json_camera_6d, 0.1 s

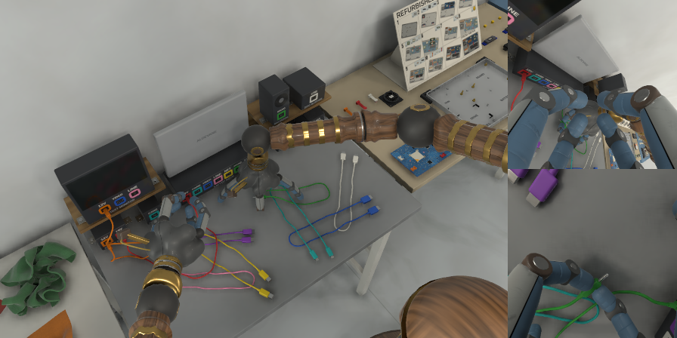R 21 93 1393, 5 60 80, -1 -80 60, 5, tips 0 -11 162, 126 0 172, 1 13 163, -125 0 172. L -167 87 1057, 6 -62 78, -35 -75 -57, 25, tips 0 22 179, 22 0 179, 0 -22 179, -22 0 179. Base. Camera 1184, -5 -60 -80
{"right": {"position": [0.021, 0.093, 1.393], "rotation": [-0.999, 0.040, 0.034, -0.012, -0.798, 0.602], "gripper": 0.005, "thumb": [0.000, -0.011, 0.162], "index": [0.126, 0.000, 0.172], "middle": [0.001, 0.013, 0.163], "ring": [-0.125, 0.000, 0.172]}, "left": {"position": [-0.167, 0.087, 1.057], "rotation": [-0.935, 0.240, 0.262, -0.350, -0.747, -0.565], "gripper": 0.025, "thumb": [0.000, 0.022, 0.179], "index": [0.022, 0.000, 0.179], "middle": [0.000, -0.022, 0.179], "ring": [-0.022, 0.000, 0.179]}, "base": [0.000, 0.000, 0.000]}

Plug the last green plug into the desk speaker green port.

{"right": {"position": [0.019, 0.081, 1.377], "rotation": [-0.999, 0.041, 0.034, -0.012, -0.797, 0.603], "gripper": 0.000, "thumb": [0.000, -0.006, 0.158], "index": [0.117, 0.000, 0.176], "middle": [0.000, 0.004, 0.156], "ring": [-0.117, 0.000, 0.176]}, "left": {"position": [-0.167, 0.087, 1.057], "rotation": [-0.935, 0.240, 0.262, -0.350, -0.747, -0.565], "gripper": 0.025, "thumb": [0.000, 0.022, 0.179], "index": [0.022, 0.000, 0.179], "middle": [0.000, -0.022, 0.179], "ring": [-0.022, 0.000, 0.179]}, "base": [0.000, 0.000, 0.000]}
